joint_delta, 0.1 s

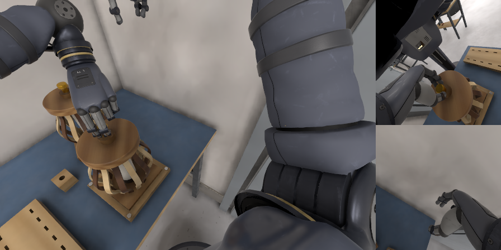R joints 138 18 -124 64 -81 107 -82, 596 -237 453, 0 0 -100, 33 -94 0, 58, tips 15 10 125, 24 83 126, 6 84 126, -10 40 66, -22 39 59. L joints 105 -3 -93 59 137 -115 -118, 443 -48 282, 0 0 -100, 99 -17 0, 19, tips 18 -30 125, 24 -64 126, 6 -64 125, -10 -42 56, -22 -42 51. Torso joints 658. Base. Camera 113 -49 569, 53 -42 -73, -62 -79 0

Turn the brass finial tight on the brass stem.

R500500500499500500499501t500499500i500500500m500501500l500500500 L499499500501499501499486t499499500i500500500m500500500r500500500l500500500 B500500500
